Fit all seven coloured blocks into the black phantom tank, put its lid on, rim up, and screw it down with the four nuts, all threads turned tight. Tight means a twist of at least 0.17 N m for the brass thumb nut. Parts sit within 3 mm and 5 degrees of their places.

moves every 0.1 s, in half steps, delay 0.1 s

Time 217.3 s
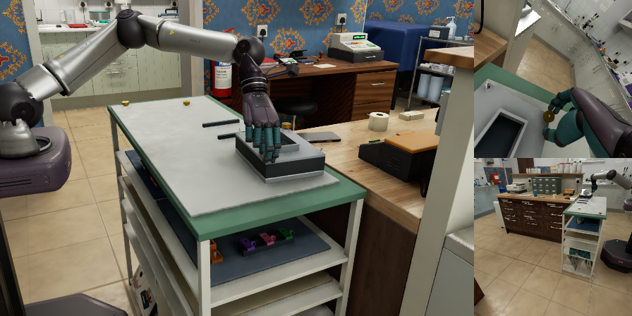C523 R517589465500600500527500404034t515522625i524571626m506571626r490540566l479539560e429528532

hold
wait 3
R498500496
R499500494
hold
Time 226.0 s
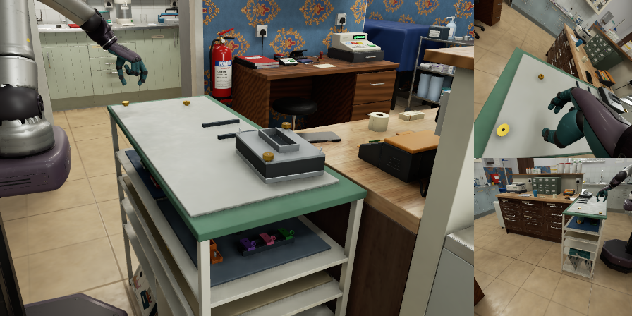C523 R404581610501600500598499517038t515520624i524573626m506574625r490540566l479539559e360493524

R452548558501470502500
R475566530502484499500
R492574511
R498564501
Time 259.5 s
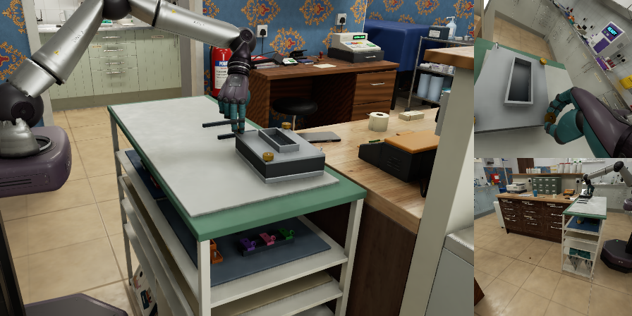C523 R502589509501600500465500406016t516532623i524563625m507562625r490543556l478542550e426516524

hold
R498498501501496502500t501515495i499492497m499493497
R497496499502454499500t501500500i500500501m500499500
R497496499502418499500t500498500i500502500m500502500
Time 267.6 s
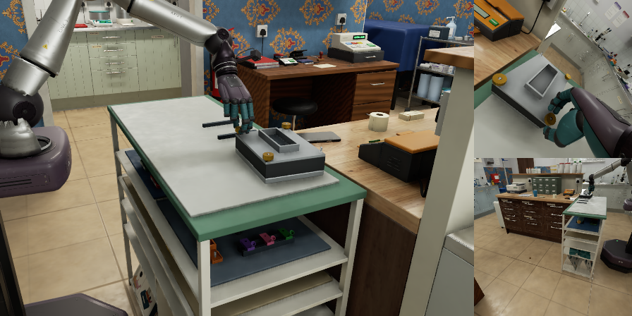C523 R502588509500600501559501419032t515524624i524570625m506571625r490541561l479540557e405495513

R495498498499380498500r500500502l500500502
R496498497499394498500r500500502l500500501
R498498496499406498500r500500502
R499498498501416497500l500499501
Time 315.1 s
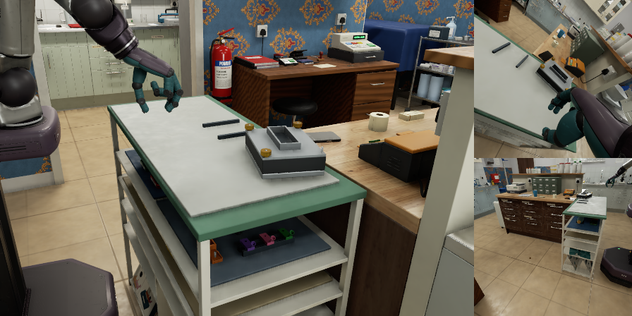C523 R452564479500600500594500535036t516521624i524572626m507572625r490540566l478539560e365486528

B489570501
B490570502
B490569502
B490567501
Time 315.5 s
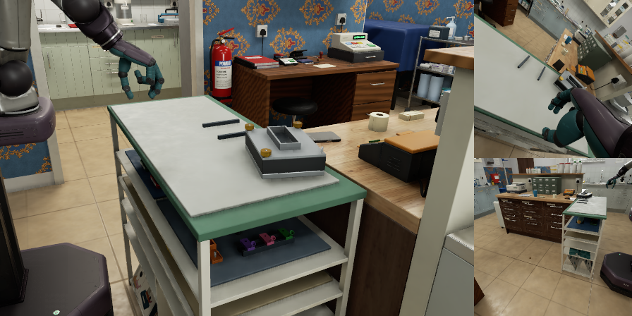C523 R437564507500600500594500535036t516521624i524572626m507572625r490540566l478539560e350486555

B490564501
B491560501
B492556501
B492552501
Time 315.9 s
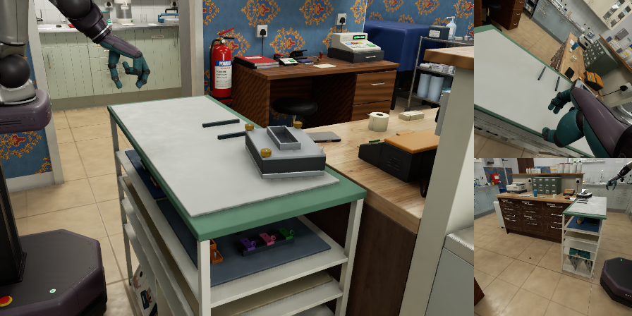C523 R423564532500600500594500535036t516521624i524572626m507572625r490540566l478539560e336486579

B493547501
B494541500
B495535500
B496529500
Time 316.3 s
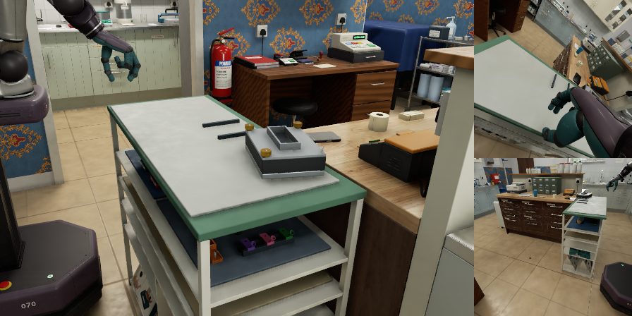C523 R413564550500600500594500535036t516521624i524572626m507572625r490540566l478539560e327486596

B497522501
B497515501
B498507500
B501504500
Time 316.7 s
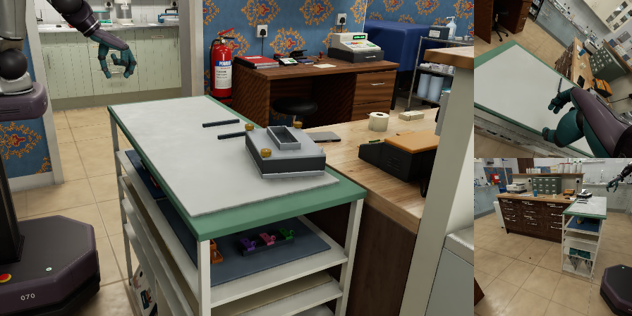C523 R409564558500600500593500536036t516521624i524572626m507572625r490540566l478539560e324486602

B504508500
B508518500
B512528499
B516537499
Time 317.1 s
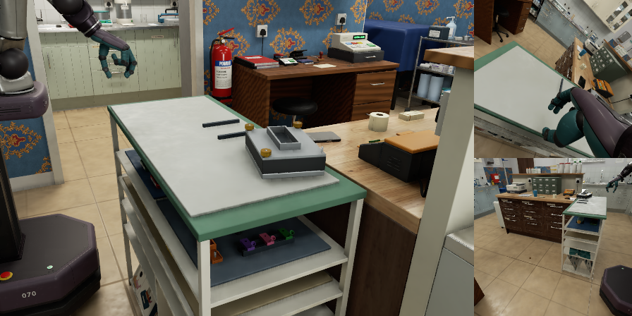C523 R409564563500600501593500536036t516521624i524572626m507572625r490540566l478539560e324486610

B520544499
B522550500
B524555500
B526558499
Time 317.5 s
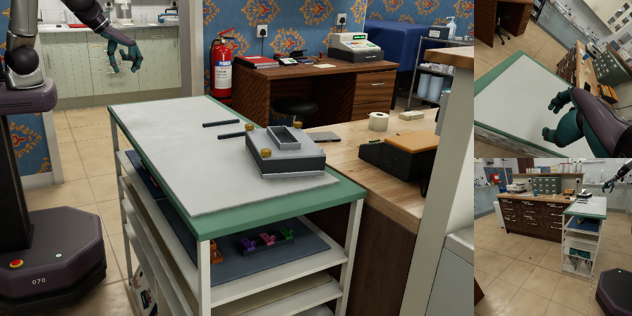C523 R411564585500600500593500535036t516521624i524572626m507572625r490540566l478539560e325486633

B527560499
B527561499
B526560499
B525558499
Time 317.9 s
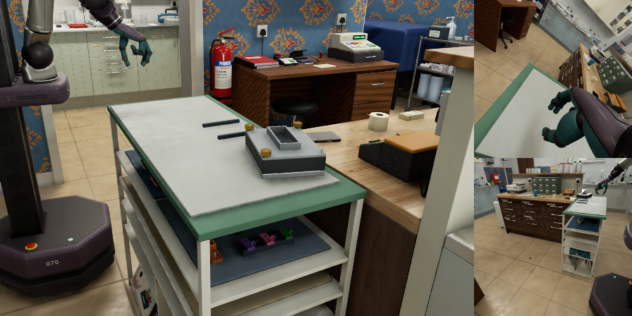C523 R412564614500600500594500535036t516521624i524572626m507572625r490540566l478539560e327486662

B524554500
B521548500
B518541499
B515534499
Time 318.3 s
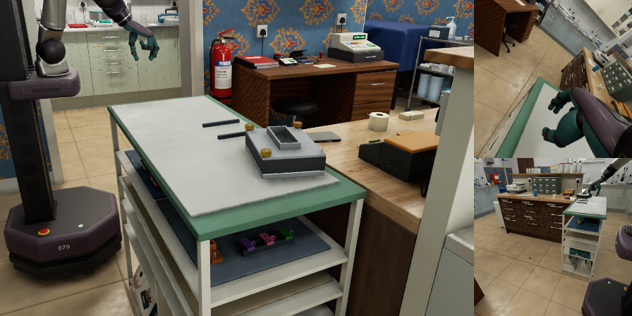C523 R413564639500600500594500535036t516521624i524572626m507572625r490540566l478539560e328486686

B511525500
B507516500
hold
B503501500
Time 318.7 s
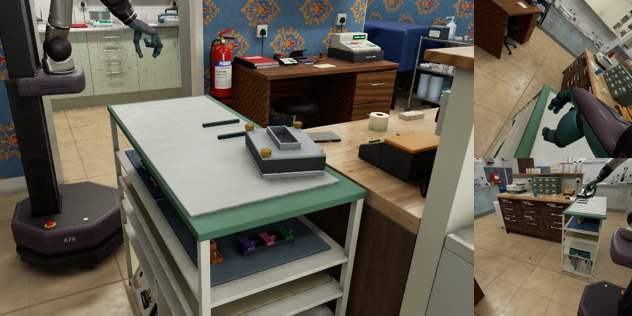C523 R414564650500600500594500535036t516521624i524572626m507572625r490540566l478539560e329486694

B508500500
B514501500
B520502500
B526502500
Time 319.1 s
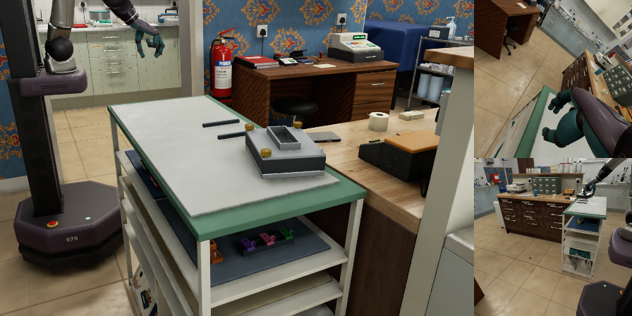C523 R418564651500600500594500535036t516521624i524572626m507572625r490540566l478539560e334486696

B531502500
B536503500
B541503500
B546503499
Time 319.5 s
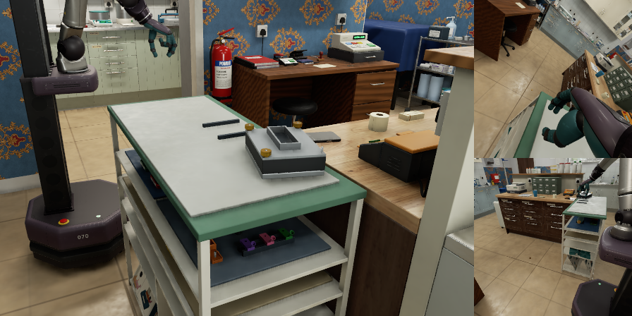C523 R431564657500600500594500535036t516521624i524572626m507572625r490540566l478539560e348486703

B550503499
B554504500
B558504500
B562504500
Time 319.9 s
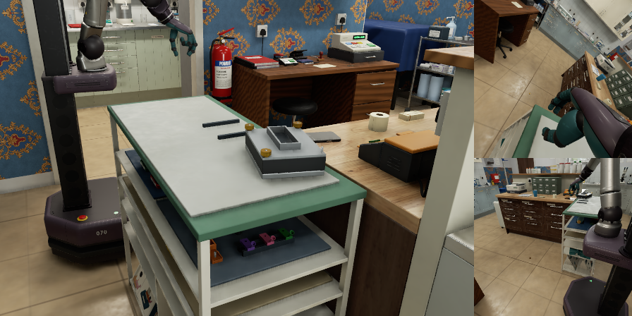C523 R452564666500600500594500535036t516521624i524572626m507572625r490540566l478539560e370486712

B565504500
B567504499
B569505499
B571505500
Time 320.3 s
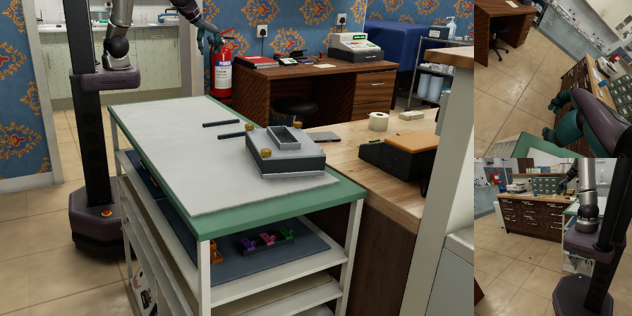C523 R478564678500600500594500535036t516521624i524572626m507572625r490540566l478539560e397486724

B572505500
B572505499
B572505499
B572505500
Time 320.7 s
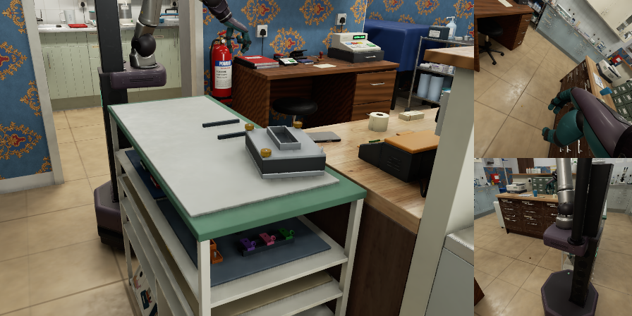C523 R507564691500600500594500534036t516521624i524572626m507572625r490540566l478539560e426486737

B571505500
B570504500
B568504500
B566504499
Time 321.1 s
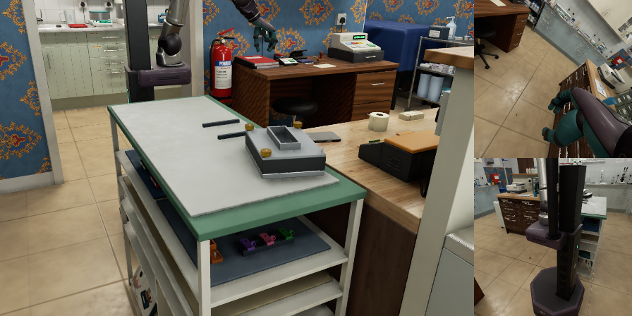C523 R536564703500600500594500534036t516521624i524572626m507572625r490540566l478539560e454486750

B563505499
B560504500
B557504500
B553504500
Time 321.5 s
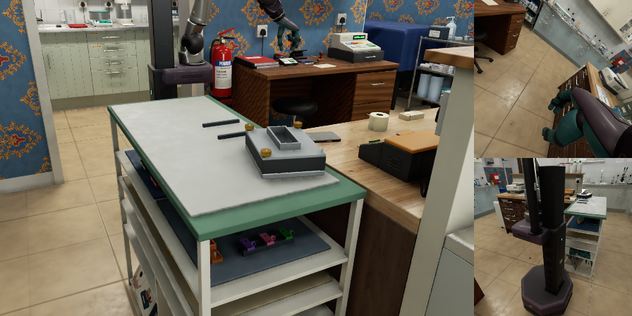C523 R561564714500600500594500534036t516521624i524572626m507572625r490540566l478539560e479486761

B548503500
B544503500
B539503499
B534502499
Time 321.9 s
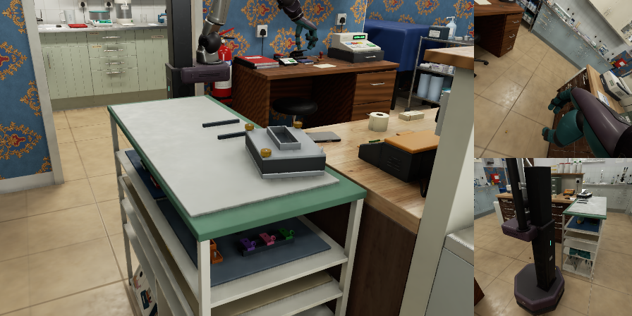C523 R580564723500600500594500534036t516521624i524572626m507572625r490540566l478539560e497486769

B528501500
B522501500
B517502500
B511501500
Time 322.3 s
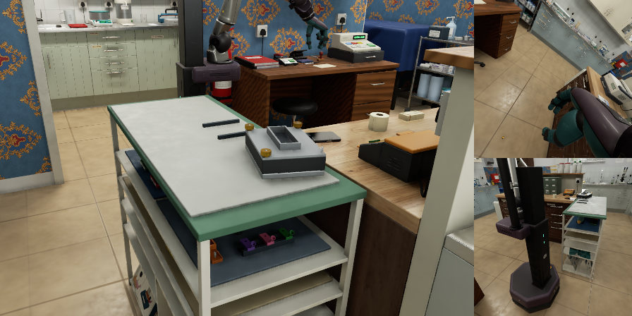C523 R591564727500600500594500534036t516521624i524572626m507572625r490540566l478539560e507486773

B505500500
hold
hold
hold
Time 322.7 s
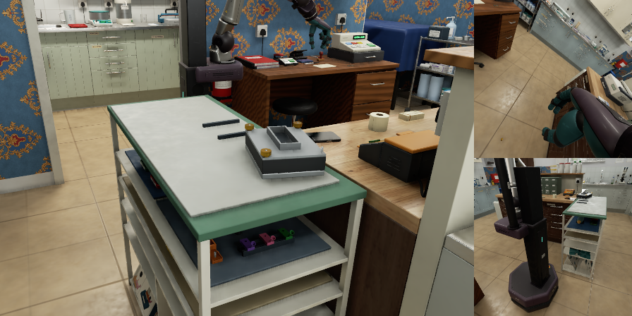C523 R592564728500600500594500534036t516521624i524572626m507572625r490540566l478539560e508486773

hold
hold
R497502499
R497510499e500510500
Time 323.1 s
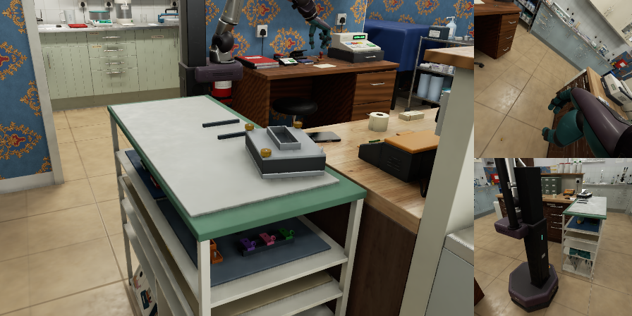C523 R593564728500600500594500534036t516521624i524572626m507572625r490540566l478539560e508486773

R497518499e500520500
R498526501e498530501
R498532501e498536501
R498540501e498542501
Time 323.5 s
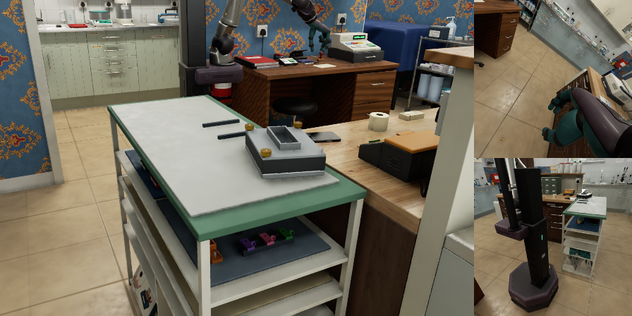C523 R593569728500600500594500534036t516521624i524572626m507572625r490540566l478539560e508490773

R497548499e500548500
R498554501e502552499
R498562501e504554498
R498560501e502552499
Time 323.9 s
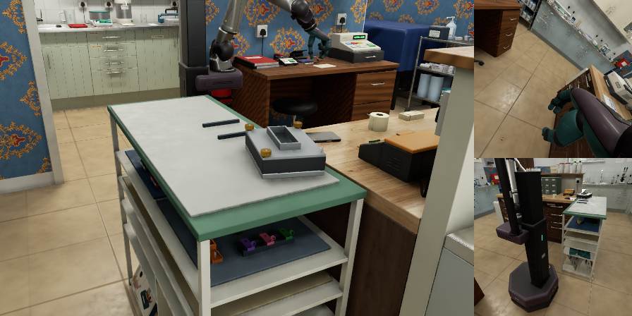C523 R592578728500600500594500534036t516521624i524572626m507572625r490540566l478539560e508499773

R498554501e500552500
R497550499e500552500
R497550499e500552500
R498550501e500552500
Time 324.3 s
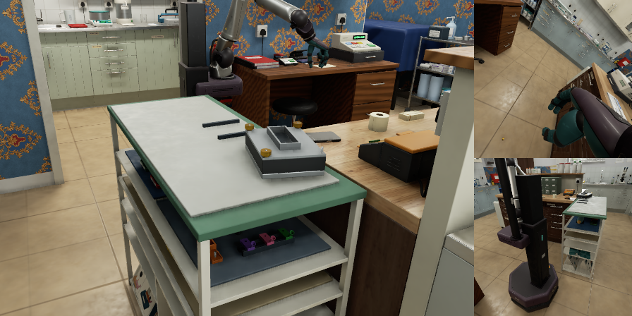C523 R592588728500600500594500534036t516521624i524572626m507572625r490540566l478539560e508508773

R498552501e500552500
R498552501e500552500
R498550501e500552500
R500550500e500552500
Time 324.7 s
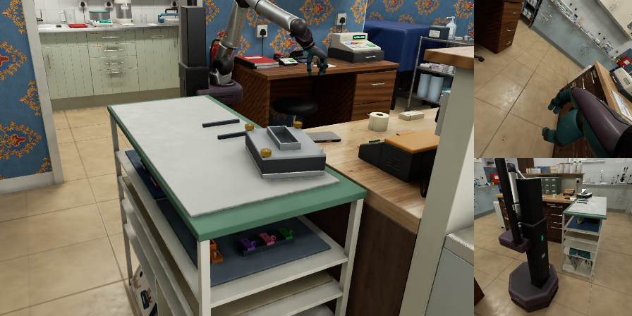C523 R592597728500600500594500534036t516521624i524572626m507572625r490540566l478539560e508518773

R499548498e500552500
R497552499e500552500
R497550499e500552500
R498550501e500552500
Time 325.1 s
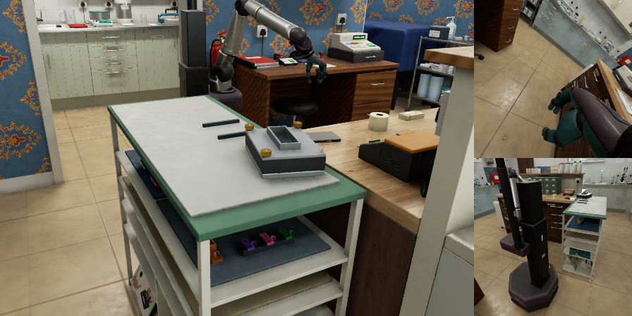C523 R592607728500600500594500534036t516521624i524572626m507572625r490540566l478539560e508527773

R498552501e500552500
R498550501e500552500
R498550501e500552500
R498552501e500552500
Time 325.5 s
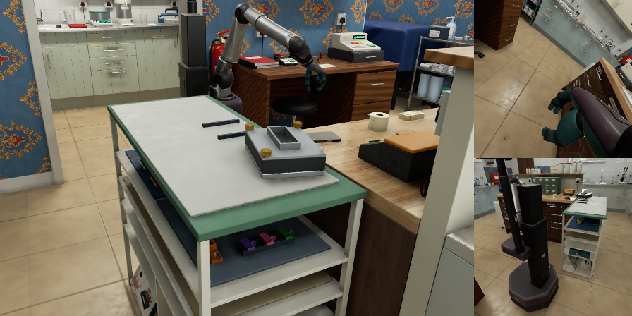C523 R592616728500600500594500534036t516521624i524572626m507572625r490540566l478539560e508536773

R498550501e500552500
R500550500e500552500
R500550500e500552500
R498550501e500552500
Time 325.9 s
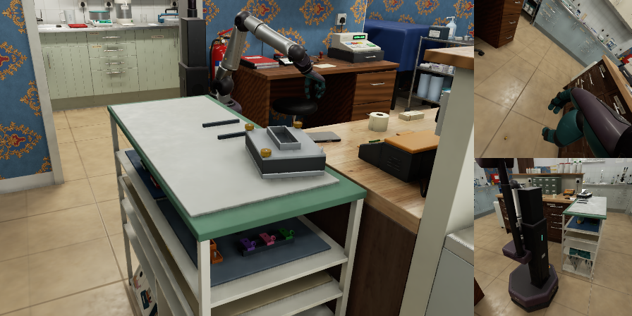C523 R593625728500600500594500534036t516521624i524572626m507572625r490540566l478539560e508545773

R497552499e500552500
R497548499e500552500
R498550501e500552500
R500550500e500552500
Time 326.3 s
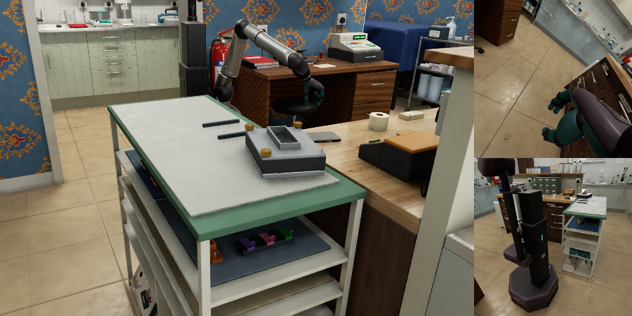C523 R592634728500600500594500534036t516521624i524572626m507572625r490540566l478539560e508554773

R498550501e500552500
R500552500e500552500
R498550501e500552500
R498552501e500552500
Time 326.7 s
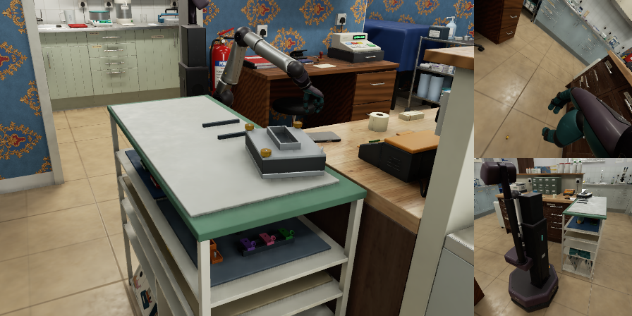C523 R592643728500600500594500534036t516521624i524572626m507572625r490540566l478539560e508563773

R497550499e500552500
R497550499e500552500
R500550500e500552500
R500552500e500552500
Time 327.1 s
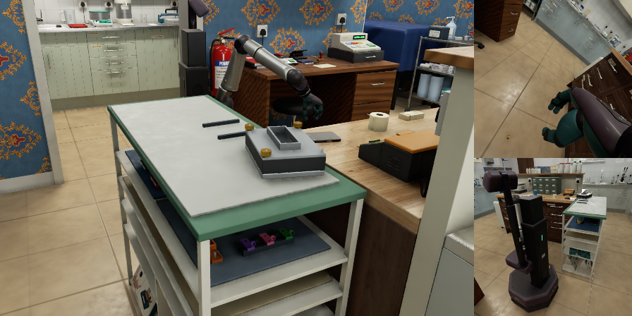C523 R592653728500600500594500534036t516521624i524572626m507572625r490540566l478539560e508573773

R500550500e500552500
R498546501e498552501
R498540501e496550502
R498532501e496542502
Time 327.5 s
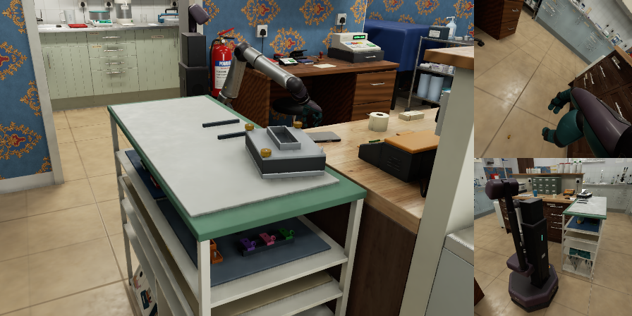C523 R592661728500600500594500534036t516521624i524572626m507572625r490540566l478539560e508582773

R500524500e498532501
R500514500e500518500
hold
hold
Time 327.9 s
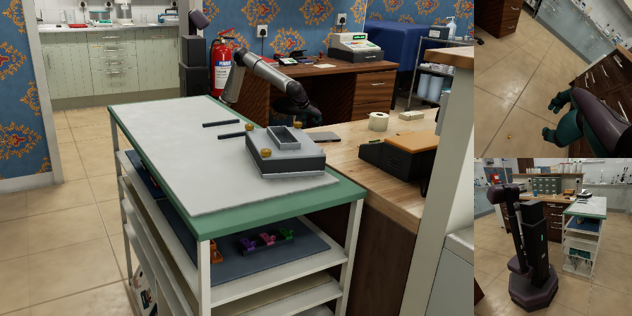C523 R593664728500600500594500534036t516521624i524572626m507572625r490540566l478539560e508586774

R497502499
hold
hold
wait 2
R498506501e500508500
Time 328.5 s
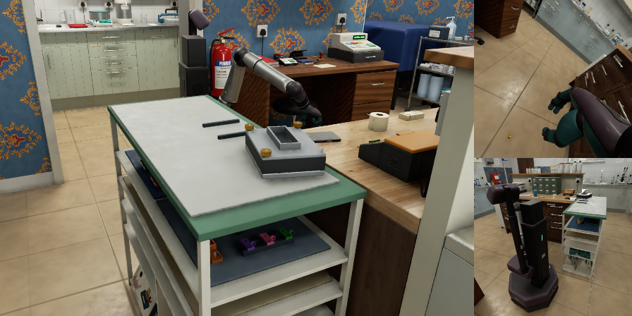C523 R592664728500600500594500534036t516521624i524572626m507572625r490540566l478539560e508586773

R498518501e500520500
R500534500e500536500
R500548500e500546500
R500560500e502552499
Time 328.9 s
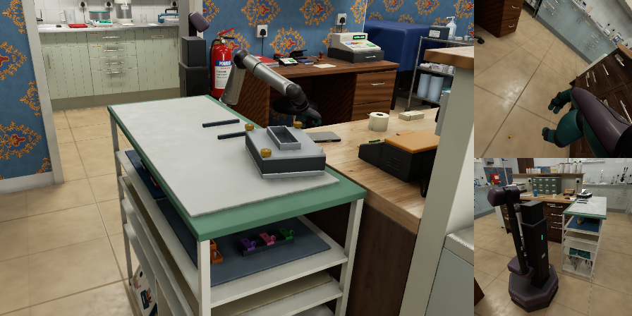C523 R592669728500600500594500534036t516521624i524572626m507572625r490540566l478539560e508591773

R498560501e502552499
R498556501e502552499
R498550501e500550500
R500550500e500550500
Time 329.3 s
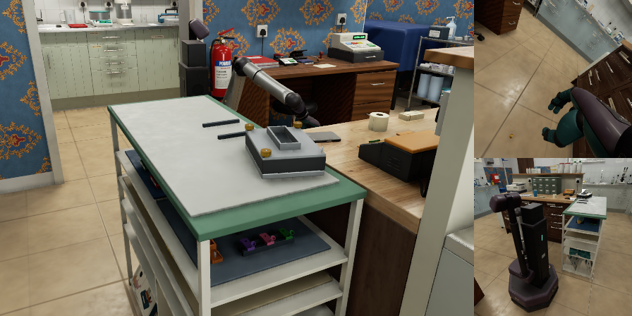C523 R592680728500600500594500534036t516521624i524572626m507572625r490540566l478539560e508600773

R500550500e500550500
R500550500e500550500
R498548501e500550500
R498546501e498550501
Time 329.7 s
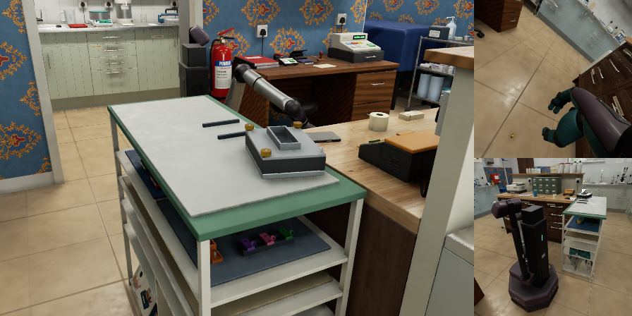C523 R592689728500600500594500534036t516521624i524572626m507572625r490540566l478539560e508609773

R498548501e500550500
R500548500e500550500
R500548500e500550500
R500544500e498550501
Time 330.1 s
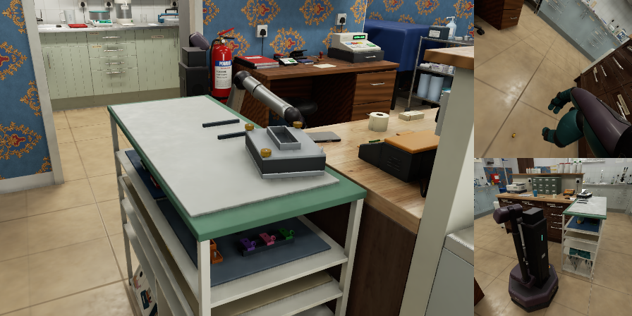C523 R592697728500600500594500534036t516521624i524572626m507572625r490540566l478539560e508618773

R497532499e496546502
hold
hold
R500500500
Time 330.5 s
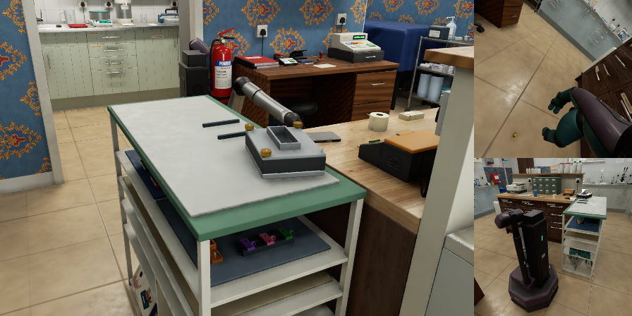C523 R592701728500600500594500534036t516521624i524572626m507572625r490540566l478539560e508623774

R500502500
hold
hold
R502536499
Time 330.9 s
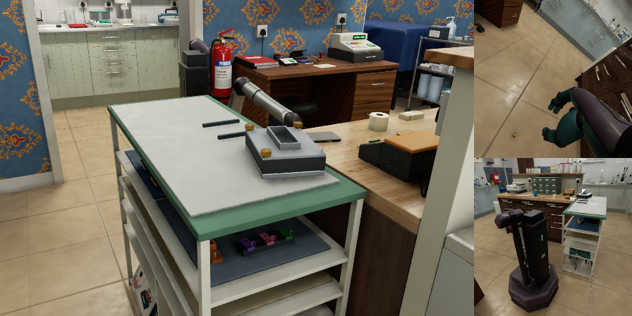C523 R592702728500600500594500534036t516521624i524572626m507572625r490540566l478539560e508623773

R503576496500498500500
R506612494
R505630493500496500500
R507636492
